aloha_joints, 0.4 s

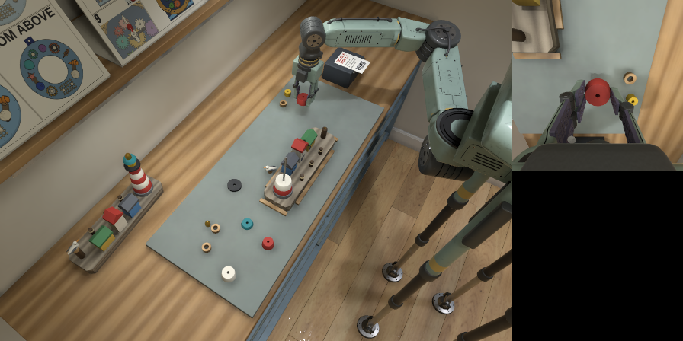R joints 70 102 -84 105 103 -92 -54, 694 -134 89, 1 0 -100, 100 0 1, 41. Torso joints 613. Base. Camera 320 730 977, 32 -48 -82, -84 -54 -1
[1.213, 1.786, -1.470, 1.826, 1.797, -1.609, -0.942, 0.34, 0.613, 0.000, 0.000, 0.000]

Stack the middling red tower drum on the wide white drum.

[1.135, 1.880, -1.378, 1.943, 1.927, -1.630, -0.721, 0.25, 0.613, 0.000, 0.000, 0.000]
